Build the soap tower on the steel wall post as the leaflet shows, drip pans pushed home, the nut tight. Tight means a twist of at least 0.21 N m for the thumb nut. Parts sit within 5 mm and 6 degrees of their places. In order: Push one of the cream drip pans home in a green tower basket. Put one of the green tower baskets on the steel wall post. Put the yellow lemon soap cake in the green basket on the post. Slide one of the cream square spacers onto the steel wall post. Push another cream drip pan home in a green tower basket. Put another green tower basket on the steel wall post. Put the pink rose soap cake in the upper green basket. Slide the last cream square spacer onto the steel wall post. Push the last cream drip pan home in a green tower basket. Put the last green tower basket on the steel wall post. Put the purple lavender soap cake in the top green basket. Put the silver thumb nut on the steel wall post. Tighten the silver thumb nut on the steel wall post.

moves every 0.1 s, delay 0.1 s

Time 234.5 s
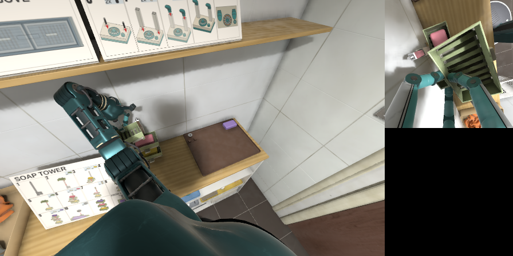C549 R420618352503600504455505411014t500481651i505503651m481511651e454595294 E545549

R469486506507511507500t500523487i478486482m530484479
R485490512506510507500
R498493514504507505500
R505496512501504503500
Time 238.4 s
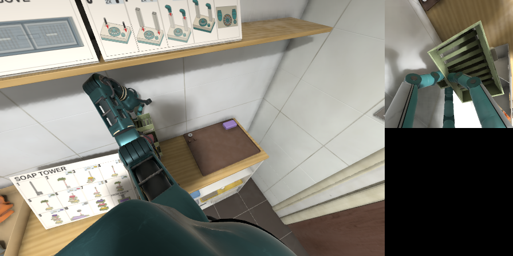C549 R433619371495599513441508420014t500481651i505503651m482511651e462592302 E545549

Ri478487483m530484479
Ri478487483m530484479
R500501500t500519490i483489488m526487483
R500504500t500517492i487491491m523488486
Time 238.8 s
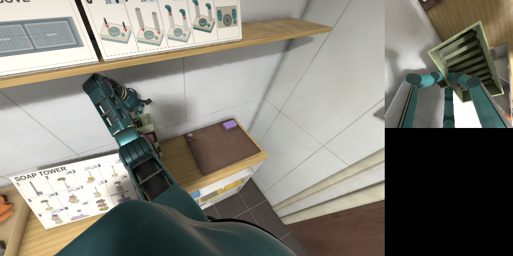C549 R433619371495599513441508420014t500481651i505503651m482511651e461592302 E545549

R500509500t500515493i489493493m521490488
R500514500501500501500t500514493i490493493m519491489
R500517500t500513494i491494494m517492490
R500515500t500512494i491494494m517492491
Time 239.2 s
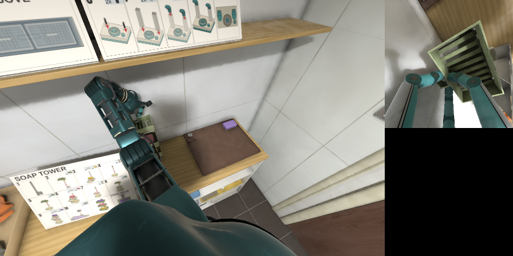C549 R433622371495599514441508420015t500481651i506503652m481511651e462595301 E545549

R500511501501500500500t500511495i491494495m516493492
R500507501i492494495m516493492
R500504500m515493492
Rm515493492
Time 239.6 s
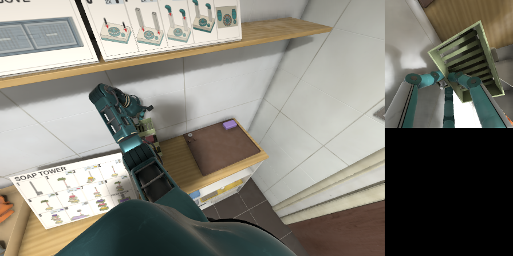C549 R433627371495599515441509420015t500481651i506503652m481511651e463598300 E545549

Ri492495495m515493492
Rt500510495i492495495m515493492
Rm515494492
R500500501m515494493
Rm515494493
Ri493495495m515494493
Ri493495495m515494493
Rt500507497i495496497m510496496
Rt500502499i499499499m502499499
Rt500499500i501500500m499500500
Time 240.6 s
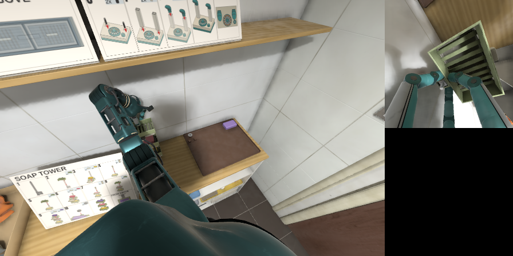C549 R433627371494599515441509420016t500480651i506504652m481511651e463598300 E545549

Rt500499500i501501500m499501500
Rt500498500i502501500m499501500
Rt500497500i502501500m498501500
R500501500t500494500i507504500m495503500
Rt500495501i513507500m494503501
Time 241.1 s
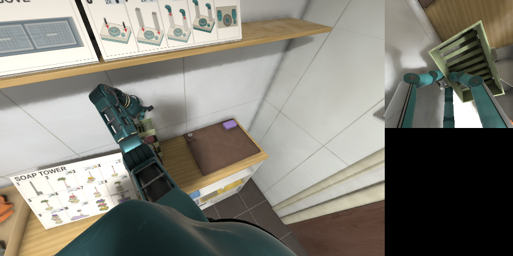C549 R433627371494599515441509420020t500478651i508505652m479512651e463598300 E545549

Rt500497501i513508501m496502501
Rt500500501m499500501
R500499500m502499500
R500497499m503498500
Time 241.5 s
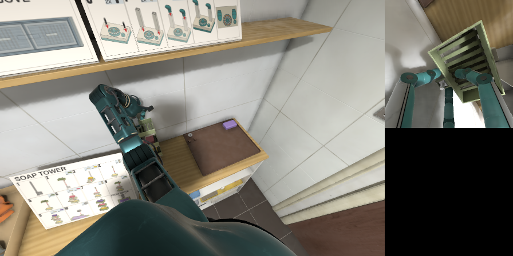C549 R433628371494599515441509420037t500473652i520512652m474515652e463598300 E545549

R500492499
R501484497
R503477493
R507472486501500498500
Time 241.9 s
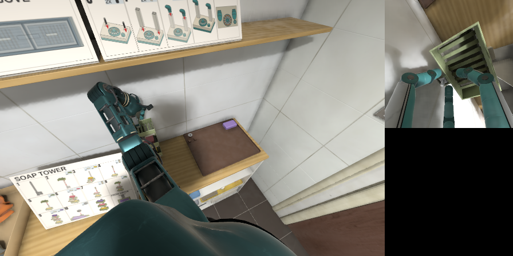C549 R433624370494599515441509420036t500474653i523513653m476514652e462597300 E545549

R515473483503501496500t500496500i504502500m497502501
R530481487505503493500t500490500i509505500m492505501
R545490495505506492500t500486500i513507500m488507500
R557500505503509494500t500483500i515509500m485509500
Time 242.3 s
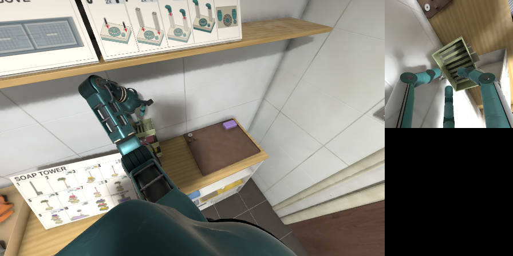C549 R438614365498598518440513421040t500471653i524514653m475514652e462600299 E545549

R563508514500511497500t500483500i516509500m484509500
R563517518495511500500t500486500i513507500m487507500
R559524517492509503500
R550531512490506504500
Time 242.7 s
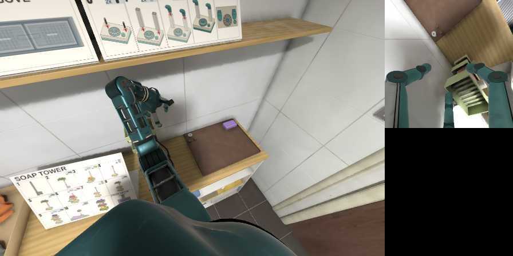C549 R465616369507598519430518431084t500449653i544525653m456525653e473606303 E545549

R541532508490504504500
R530528505491503503500
R521521503493502503500
R513513501496501502500
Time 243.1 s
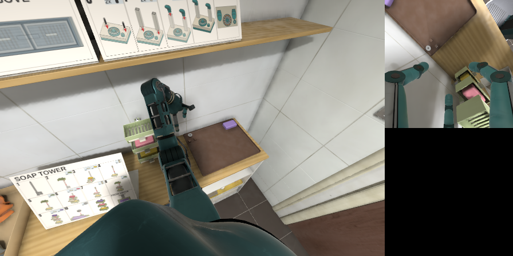C549 R481628372503600506425506434092t500445653i547527653m453527653e486609307 E545549

R507507500498500501500
hold
hold
hold
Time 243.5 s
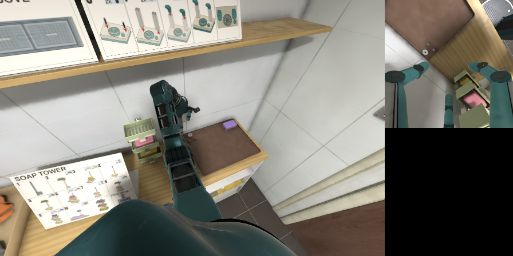C549 R486633373500600500424500435092t500445653i547527653m453527653e490610307 E545549

R500500500 B500500494
B500500481
R501500500 B500500463
R502500500 B500500448
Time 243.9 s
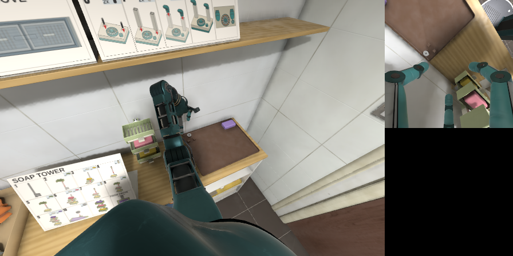C549 R486633373500600500424500435092t500445653i547527653m453527653e490610307 E545549

R503500500 B500500437
B500500431
R501499500500501500500 B500500431
B500500435
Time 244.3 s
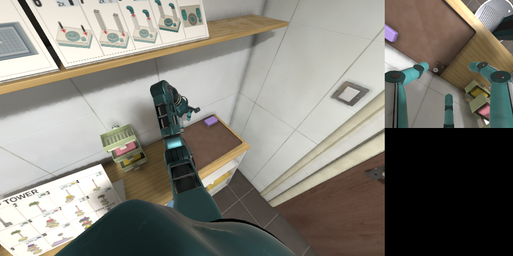C549 R487633373500600500424500435092t500445653i547527653m453527653e490610307 E545549

B500500445
B500500458
R499500500 B500500475
R498500500 B501500491
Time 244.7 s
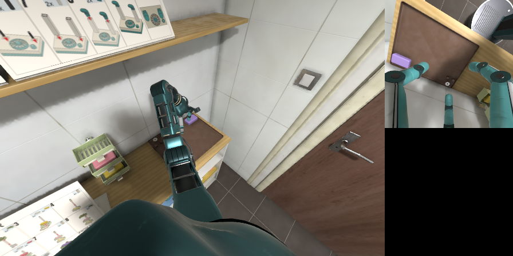C549 R487633373500600500424500435092t500445653i547527653m453527653e490610308 E545549

R497500499500499500500 B507500501
B517500502
B527500501
B537500501
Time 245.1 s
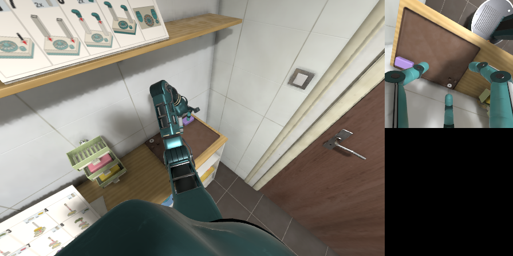C549 R487633373501600500424501435092t500445653i547527653m453527653e491610309 E545549

B545500501
B553500500
B559500500
B564500501
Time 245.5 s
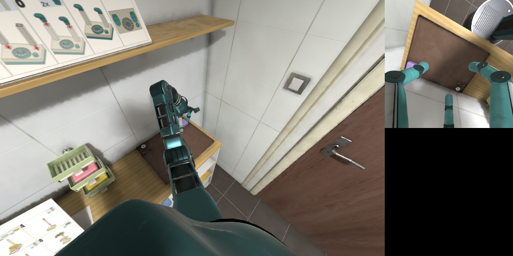C549 R486633373500600500424500435092t500445653i547527653m453527653e492610310 E545549

B567500501
B571500501
B571500501
B570500501
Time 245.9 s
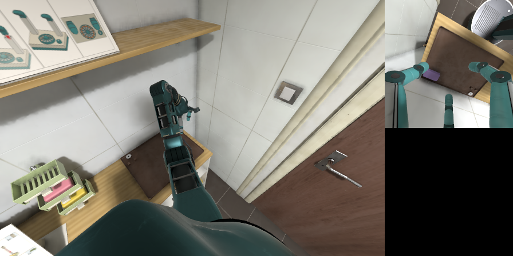C549 R486633373500600500424500435092t500445653i547527653m453527653e490610308 E545549

R500500500 B567500501
B564500501
B558500501
B552500500
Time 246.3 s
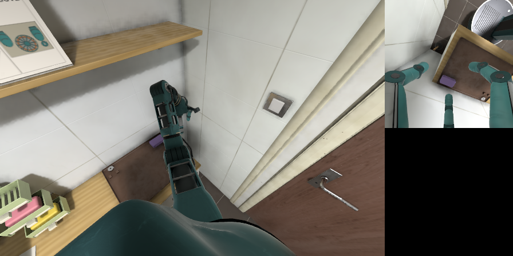C549 R486633373500600500424500435092t500445653i547527653m453527653e492610309 E545549

B544500500
B536500500
B526500501
B515500500
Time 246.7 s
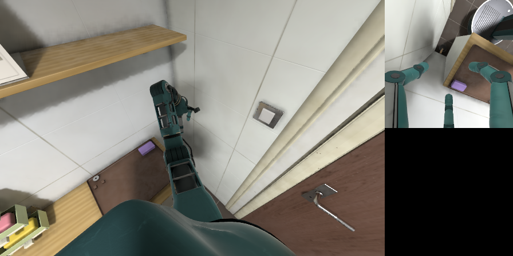C549 R486633372500600500424500435092t500445653i547527653m453527653e489610307 E545549

B506500501
B501500505
B499500513
B499500523
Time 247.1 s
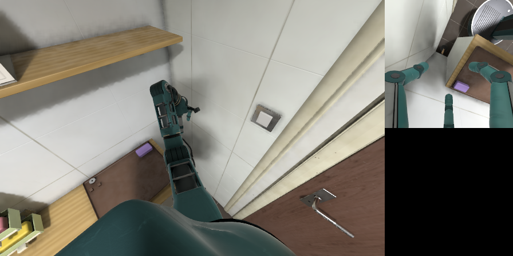C549 R486633373500600500424500435092t500445653i547527653m453527653e489610307 E545549

R499500501 B500500532
B500500541
R499500500 B500500549
B500500556
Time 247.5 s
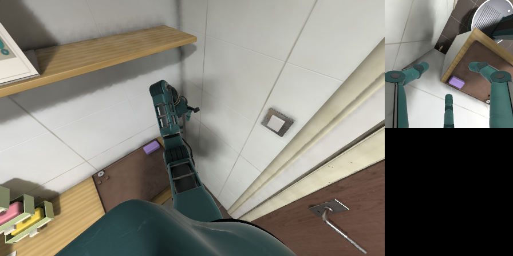C549 R486633373500600500424500435092t500445653i547527653m453527653e489610307 E545549

B500500562
B500500568
R500500500 B500500573
B500500578
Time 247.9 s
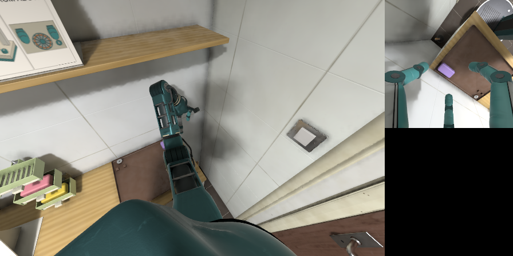C549 R486633373500600500424500435092t500445653i547527653m453527653e489610308 E545549

R499500500 B500500581
B500500583
B500500584
B500500585
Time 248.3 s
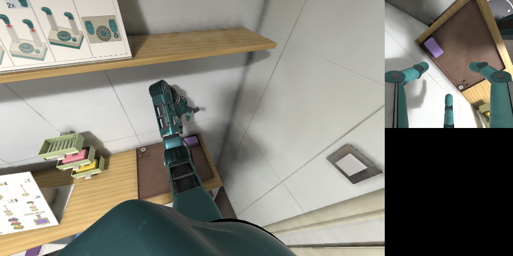C549 R486633373500600500424500435092t500445653i547527653m453527653e489610307 E545549

B500500584
B500500582
B500500579
B500500576
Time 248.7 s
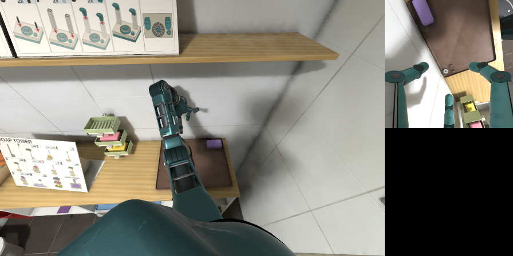C549 R486633373500600500424500435092t500445653i547527653m453527653e489610307 E545549

B500500571
B500500565
B500500558
R501500500 B500500551
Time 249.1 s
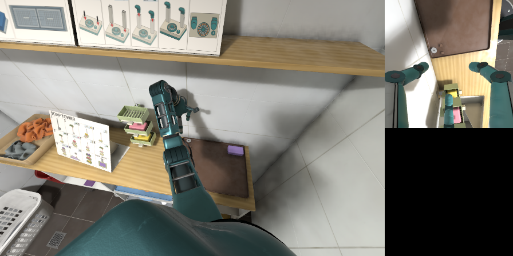C549 R486633373500600500424500435092t500445653i547527653m453527653e489610307 E545549

B500500543
R502500500 B500500535
B500500526
B500500517
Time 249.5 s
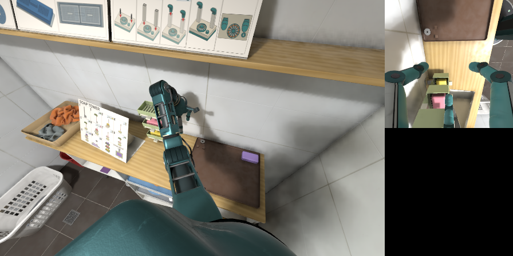C549 R486633373500600500424500435092t500445653i547527653m453527653e489610307 E545549

R501500500
B507500501
B517500500
R502500501 B524500500
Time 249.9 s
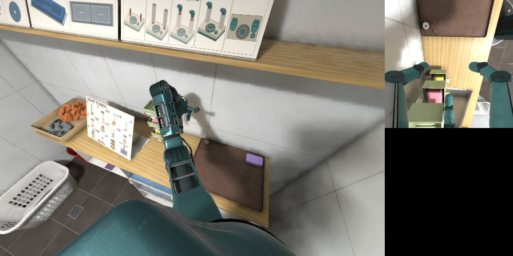C549 R486633373501600500424500435092t500445653i547527653m453527653e490610308 E545549

B520500500
hold
hold
hold
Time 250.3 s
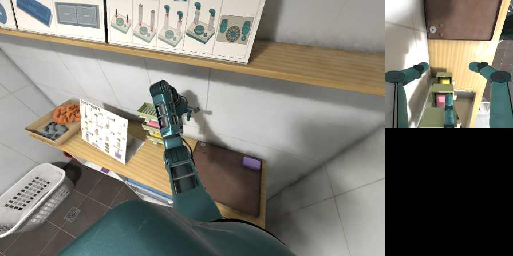C549 R486634372500600499424499435092t500445653i547527653m453527653e487610305 E545549

hold
hold
hold
hold
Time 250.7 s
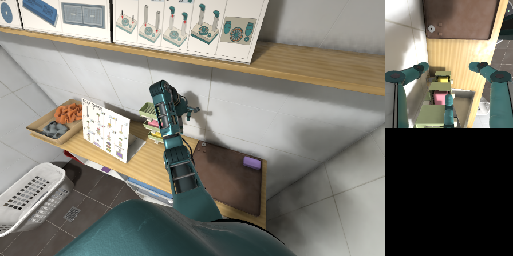C549 R486633373500600500424500435092t500445653i547527653m453527653e490610308 E545549

hold
hold
hold
R504501500
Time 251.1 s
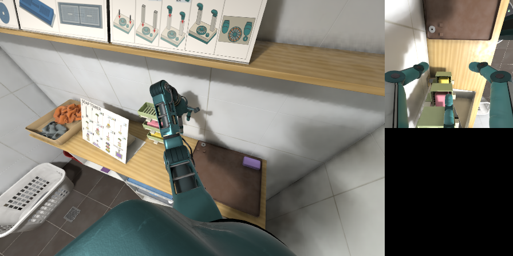C549 R486633373500600500424500435092t500445653i547527653m453527653e490610308 E545549

R509503500499501500500
R517507497499503500500
R525510494499505500500
R536514492498507499500
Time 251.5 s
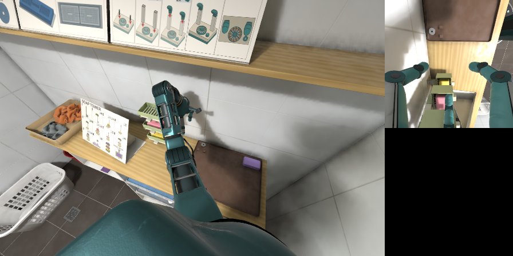C549 R489634372500600499423500436092t500445653i547527653m453527653e491611307 E545549

R545516490498508499500
R555520487498509499500
R560522485498510500500
R561522484499511500500
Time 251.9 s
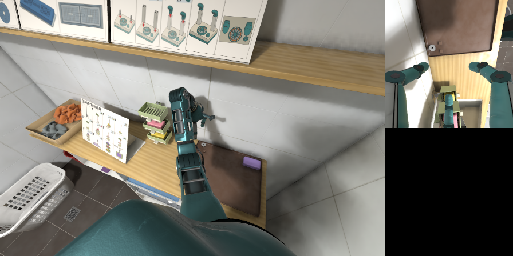C549 R508641368501600497416499445092t500445653i547527653m453527653e501618305 E545549

R561522483499511499500
R561522482500511498500
R562521482500511499500
R562521481501511499500
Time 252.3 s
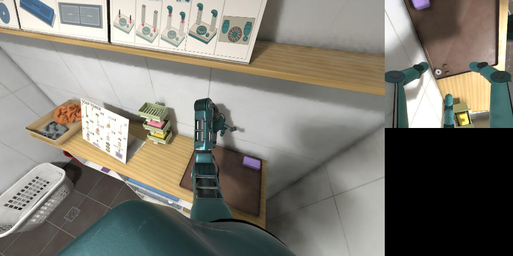C549 R530650362501600495409498458092t500445653i547527653m453527653e514625299 E545549

R562521481501511499500
R560522482502510499500
R561523483502509498500
R561524485503508498500
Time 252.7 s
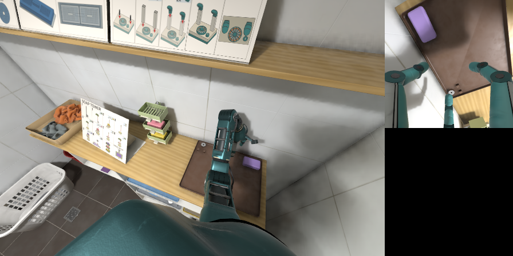C549 R560660353500600497403500474092t500445653i547527653m453527653e526629292 E545549

R559525489503506499500
R553527496502504500500
R546528502
R533526506501500500500
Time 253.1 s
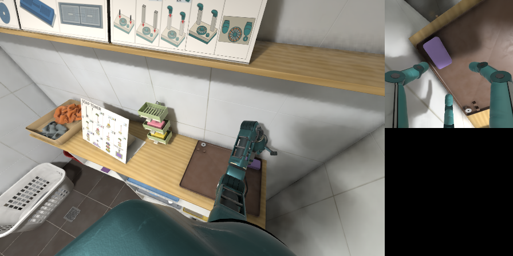C549 R585671349501600500401501484092t500445653i547527653m453527653e537629289 E545549

R520523506
R509517505500499500500
R502511502
R500505501501500500500
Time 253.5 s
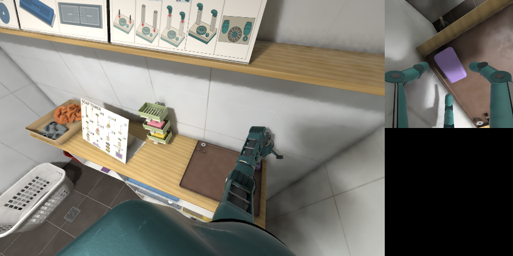C549 R594680350500600500401500484092t500445653i547527653m453527653e543624291 E545549

hold
hold
hold
R499503501
